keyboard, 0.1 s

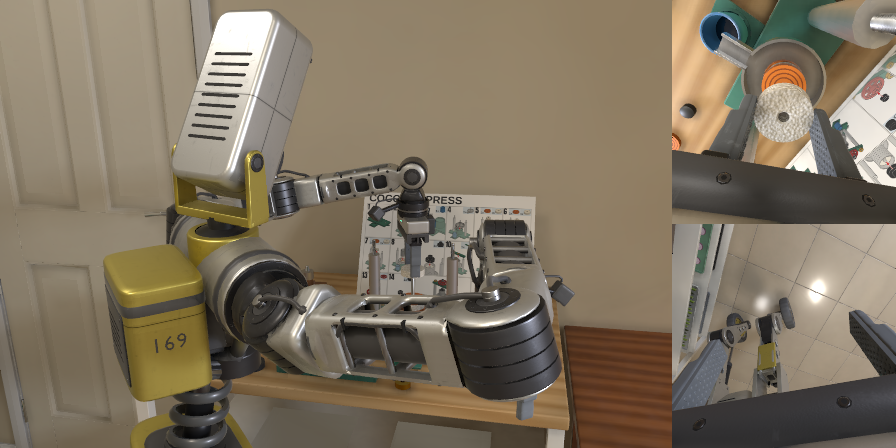R 205 505 837, 0 100 0, 37 0 -93, 110. L 147 544 1402, 0 100 0, -10 0 100, 48. Base. Camera 720, -1 30 95, 100 3 0

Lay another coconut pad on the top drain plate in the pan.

L> f4 x1
